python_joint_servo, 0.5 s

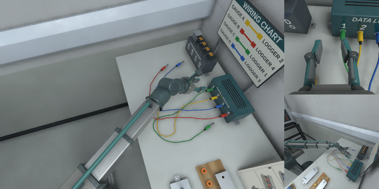R joints 56 92 143 146 147 42 41, 492 -813 89, 12 -83 -54, -99 -13 0, 40. Torso joints 600. Base. Camera 159 -438 804, 45 -10 -89, -28 -96 -4
arm.servo_j([0.983, 1.600, 0.143, 0.146, 2.564, 0.736, 0.711])
arm.gripper.move(0.040)
torso.move(0.600)
base.move(0.000, 0.000, 0.000)

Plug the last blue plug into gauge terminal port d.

arm.servo_j([0.861, 1.579, 0.168, 0.171, 2.592, 0.706, 0.680])
